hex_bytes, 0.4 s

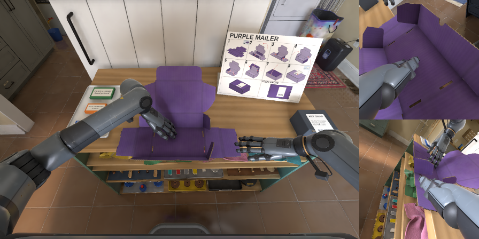R 313 587 257, -5 100 3, -91 -6 41, 28, tips 58 103 74, 33 143 96, 6 153 101, -22 144 97. L -124 595 378, -34 94 -9, -94 -34 -3, 28, tips 58 -103 74, 33 -143 96, 6 -153 102, -22 -144 97. Base. Head 0 53. Camera 1465, 0 79 61, 100 0 0

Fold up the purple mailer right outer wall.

AD776492477D7F28B3B5A800800800800800800800800800800800800800800800800800800DB6800800800800800800800800800800800800800800800800800
